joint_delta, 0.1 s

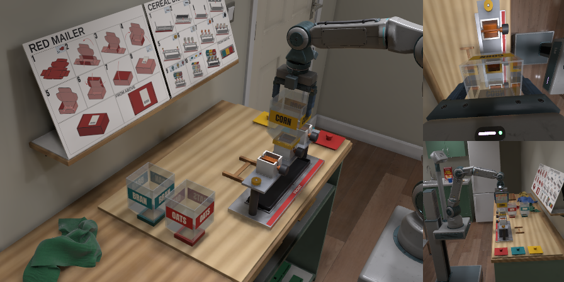R joints 31 15 29 92 -7 75 88, 529 -61 314, 0 0 -100, -100 -2 0, 100. Torso joints 481. Base. Camera 52 1110 967, 46 -71 -54, -82 -56 4

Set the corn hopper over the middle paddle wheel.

R499502498510499488501494 B500500500
